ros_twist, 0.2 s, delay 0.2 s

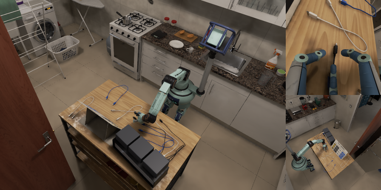R 579 -87 51, -14 -65 -74, -97 23 -2, 46, tips 0 -31 147, 27 16 147, -27 16 147. Base. Camera 1499 601 1574, -57 -40 -72, -62 78 6

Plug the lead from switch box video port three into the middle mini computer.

twist: {linear: {x: -0.044, y: -0.070, z: -0.045}, angular: {x: -0.01, y: 0.03, z: 0.10}}
gripper: {position: 0.034}
thumb: {thumb_x: 0.000, thumb_y: 0.004, thumb_z: 0.000}
index: {index_x: -0.005, index_y: -0.003, index_z: 0.000}
middle: {middle_x: 0.000, middle_y: 0.000, middle_z: 0.000}
cmd_vel: {linear: {x: 0.000, y: 0.000}, angular: {z: 0.00}}
